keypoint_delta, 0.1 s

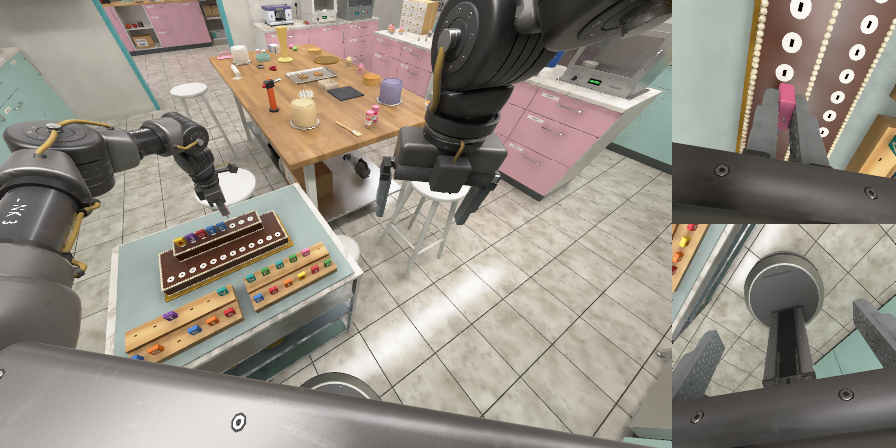R 130 250 236, 0 100 0, 99 0 -13, 110. L -388 564 536, 0 100 0, 50 0 -86, 11. Camera 749, 0 77 64, 100 0 0

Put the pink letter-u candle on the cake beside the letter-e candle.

R500500501501500499501501499 L500511499494500510505501491
